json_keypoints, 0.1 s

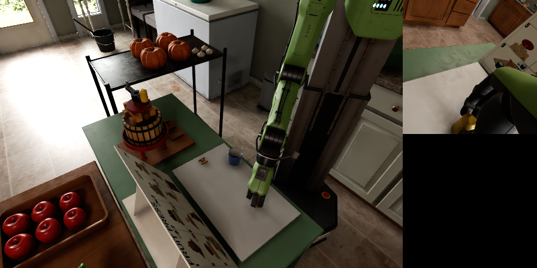R 471 -194 45, 0 0 -100, 100 -9 0, 19, tips 15 28 124, 24 61 126, 6 62 125, -10 41 66. Base. Camera 953 -198 771, -67 -29 -68, -38 93 -2
{"arm": {"points": [471.4, -193.0, 165.1, 451.4, -191.8, 45.2, 490.5, -195.2, 45.1], "thumb": [14.5, 27.5, 124.4], "index": [24.0, 61.3, 125.8], "middle": [6.2, 62.2, 125.2], "ring": [-10.0, 40.5, 65.9]}, "base": [0.0, 0.0, 0.000]}

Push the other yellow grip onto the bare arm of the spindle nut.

{"arm": {"points": [471.7, -192.9, 165.4, 460.2, -192.4, 45.5, 482.4, -194.3, 45.4], "thumb": [16.6, 48.5, 118.3], "index": [22.0, 51.3, 122.8], "middle": [6.2, 54.2, 122.2], "ring": [-9.9, 40.5, 63.0]}}
